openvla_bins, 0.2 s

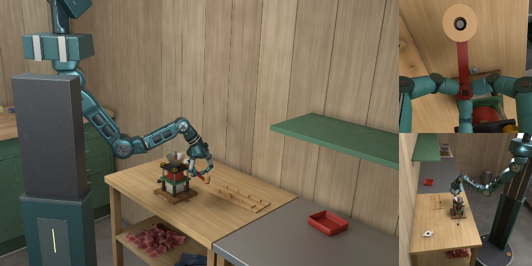R -10 187 1827, -3 95 32, -100 -2 -3, 17, tips 0 -18 136, 15 8 136, -13 8 136. Base. Camera 1766, 2 -95 -33

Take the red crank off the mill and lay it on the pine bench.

131 163 128 129 137 130 3 128 128 128 128 128 128 128 128 128 128 128 128
